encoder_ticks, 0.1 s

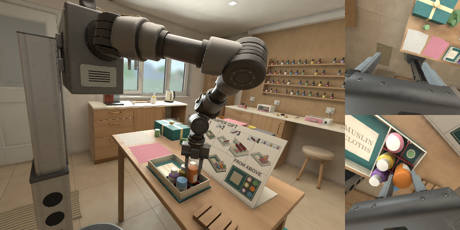R joints 80 55 -125 116 -52 -23 103, 362 -373 94, 0 0 -100, 68 -74 0, 44. L joints -18 138 24 112 -68 40 139, 428 428 528, 0 0 -100, 0 -100 0, 110. Torso joints 912. Base. Camera -92 -770 466, 61 76 -22, 79 -61 8
2959,2670,628,3364,1453,1790,3215,44,1838,3620,2324,3323,1279,2504,3627,110,912,0,0,2048

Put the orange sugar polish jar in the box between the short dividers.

2956,2669,628,3361,1456,1790,3212,34,1838,3620,2324,3323,1279,2504,3628,110,912,0,0,2048
